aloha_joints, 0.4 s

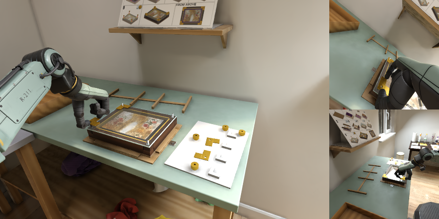R joints -50 -4 109 -15 -71 25, 403 336 65, 0 0 -100, 90 44 0, 22, tips 23 28 129, 23 84 131, 8 54 76, -14 52 68. Torso joints 740. Base. Camera 242 -281 411, 53 71 -46, 79 -61 -3
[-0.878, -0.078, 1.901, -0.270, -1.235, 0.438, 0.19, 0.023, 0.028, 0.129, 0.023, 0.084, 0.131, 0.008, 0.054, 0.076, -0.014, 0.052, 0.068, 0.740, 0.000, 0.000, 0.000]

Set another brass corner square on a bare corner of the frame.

[-0.894, -0.072, 1.879, -0.299, -1.233, 0.439, 0.05, 0.023, 0.037, 0.126, 0.024, 0.074, 0.127, 0.008, 0.054, 0.076, -0.014, 0.052, 0.068, 0.740, 0.000, 0.000, 0.000]
